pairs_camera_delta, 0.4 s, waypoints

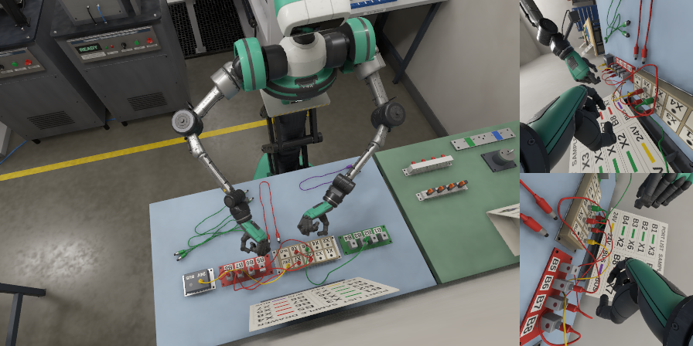R -25 301 1008, -21 97 16, 96 23 -16, 14, tips 17 27 107, 17 67 107, 6 43 74, -10 40 66, -21 39 59. L 195 234 1009, 1 100 3, 100 0 -4, 14, tips 17 -26 106, 17 -67 107, 6 -43 74, -10 -40 66, -21 -39 59. Base. Camera 2021, -3 -47 -88

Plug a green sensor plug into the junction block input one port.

R: position x=+13 y=-48 z=+8 rotation rx=+6.7 ry=+1.5 rz=-1.0 grip=+1 thumb thumb_x=+0 thumb_y=-1 thumb_z=-1 index index_x=+0 index_y=+0 index_z=+0 middle middle_x=+0 middle_y=+0 middle_z=+0 ring ring_x=+0 ring_y=+0 ring_z=-1 little little_x=-1 little_y=+0 little_z=-1 | L: position x=+0 y=+0 z=+0 grip=+1 thumb thumb_x=+0 thumb_y=+1 thumb_z=+0 index index_x=+0 index_y=+0 index_z=+1 middle middle_x=+0 middle_y=+0 middle_z=-1 ring ring_x=+0 ring_y=+0 ring_z=+0 little little_x=+0 little_y=+0 little_z=-1 | base forward=+0 left=+0 turn_left=+0.0
